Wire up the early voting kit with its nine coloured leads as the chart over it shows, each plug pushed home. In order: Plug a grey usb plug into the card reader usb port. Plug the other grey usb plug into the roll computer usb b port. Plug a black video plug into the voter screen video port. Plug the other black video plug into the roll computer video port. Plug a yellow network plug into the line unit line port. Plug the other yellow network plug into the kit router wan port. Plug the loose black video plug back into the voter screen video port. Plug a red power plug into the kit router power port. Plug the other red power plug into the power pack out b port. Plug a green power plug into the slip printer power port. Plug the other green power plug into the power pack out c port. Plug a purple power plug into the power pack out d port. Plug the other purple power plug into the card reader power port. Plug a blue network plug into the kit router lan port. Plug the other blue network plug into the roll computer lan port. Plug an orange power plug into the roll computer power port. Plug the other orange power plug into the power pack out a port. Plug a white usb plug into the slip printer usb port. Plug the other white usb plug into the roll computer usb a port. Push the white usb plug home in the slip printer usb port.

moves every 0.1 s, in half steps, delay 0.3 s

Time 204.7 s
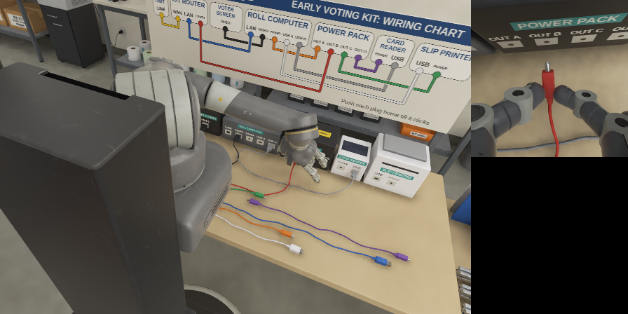C542 R564681447519586548587508451008t500483675i530594676m500514677r470595676e457603434

R507508517469500513500
R507508517469500513500
R507506515469500513500
R507504515475498512500
R507502515484498506500
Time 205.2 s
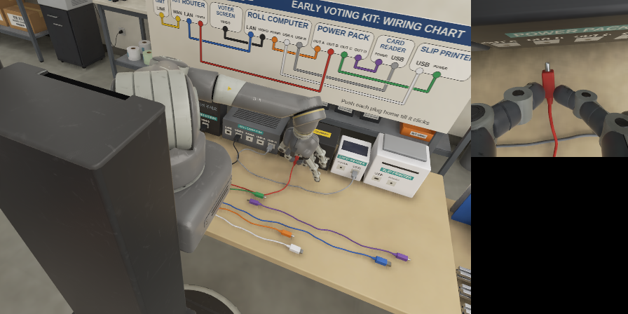C542 R565683450510595530586506450008t500483675i530594676m500514677r470595676e461602435

R505502513
R504502512
R505500511500500500500
R506500509
R506500509
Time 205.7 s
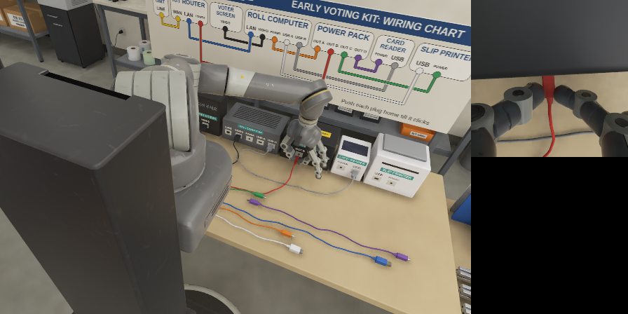C542 R567684454503599511586503450008t500483675i530594676m500514677r470595676e468600436

R503500507
R503500507
hold
hold
hold
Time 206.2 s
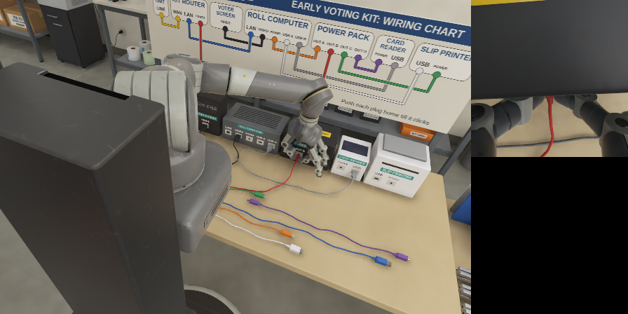C542 R568685455502599510586503450008t500483675i530594676m500514677r470595676e470600437

R501500506t500515494i500502499m500476489r500501499
R503500509500502500500t500520491m500470484
R505500511500504500500i500501500m500469484
R507500515501504498500t500521490m500469483r500499500
R507500517503504499500i500499501
